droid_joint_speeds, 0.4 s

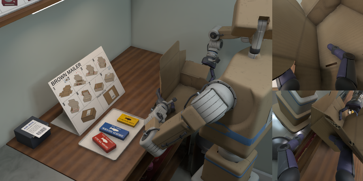R joints 76 49 -97 54 -77 49 38, 373 -330 63, -16 72 -68, 62 61 50, 73, tips 0 -49 146, 0 41 147. L joints 35 17 -70 78 -10 2 84, 431 -79 43, 38 -88 -27, -75 -12 -65, 88, tips 0 36 145, 0 -68 141. Torso joints 556. Base. Camera -327 1030 1058, 54 -61 -58, -75 -67 0

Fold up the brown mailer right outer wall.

[0.16, 0.00, -0.15, 0.23, 0.27, -0.21, 0.20, 0.27, 0.000, 0.000, 0.000, 0.000, 0.012, -0.003, 0.00, 0.00, 0.00, 0.01, 0.00, -0.01, 0.00, 0.07, 0.000, 0.006, 0.001, 0.000, 0.015, 0.006, 0.000, 0.000, 0.000, 0.000]
